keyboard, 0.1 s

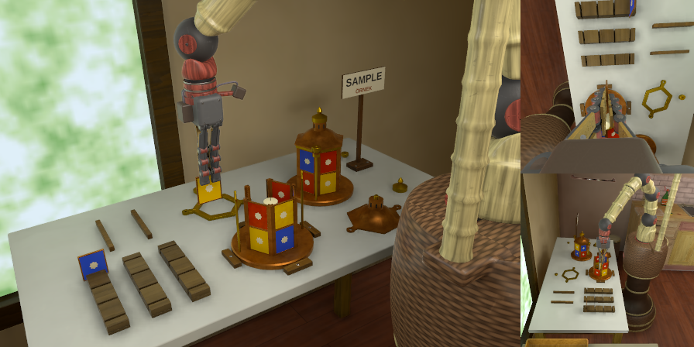R -131 437 914, -1 100 0, -50 -1 87, 3. Base. Camera 1444, -2 43 90, 100 5 0

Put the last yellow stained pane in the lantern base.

> d17 r5 w18 x3
